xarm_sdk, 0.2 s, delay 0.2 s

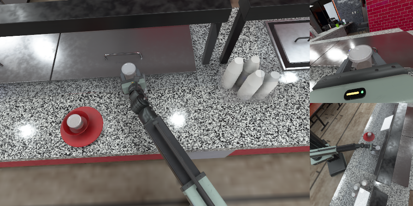R 369 952 156, 48 83 -28, 86 -50 0, 64. Camera 39 416 1015, 29 32 -90, 68 -74 -4
arm.set_servo_cartesian([369.3, 952.3, 155.7, 179.3, -73.8, 60.5])
arm.set_gripper_position(495)

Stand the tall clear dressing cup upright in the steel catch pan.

arm.set_servo_cartesian([368.7, 952.3, 138.6, 179.4, -73.8, 60.5])
arm.set_gripper_position(417)
